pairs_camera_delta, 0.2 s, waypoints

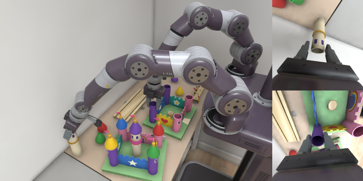R 91 78 994, 2 80 59, 89 26 -39, 42. L -288 182 839, -43 63 64, -29 57 -77, 55. Base. Camera 784, -3 -81 -59

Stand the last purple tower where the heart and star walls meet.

R: position x=+0 y=+0 z=+0 rotation rx=+0.0 ry=-0.4 rz=-0.4 grip=+13 | L: position x=+0 y=+0 z=-1 grip=-15 | base forward=+0 left=+0 turn_left=+0.0
